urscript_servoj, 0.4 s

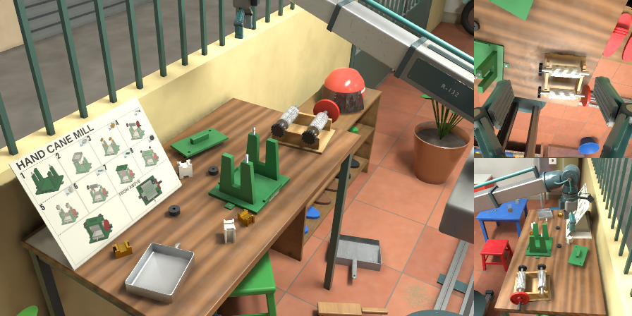R joints 5 108 203 221 0 -108 -21, 887 -76 374, 0 0 -100, 27 -96 0, 89. Torso joints 637. Camera 77 1194 883, 46 -70 -55, -84 -55 0
servoj([0.0901, 1.8866, 0.203, 0.221, -0.0023, -1.8866, -0.3677])
rq_move(18)
set_torso([0.637])

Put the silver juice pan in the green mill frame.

servoj([-0.0203, 1.8571, 0.186, 0.205, -0.0039, -1.8557, -0.6347])
rq_move(37)
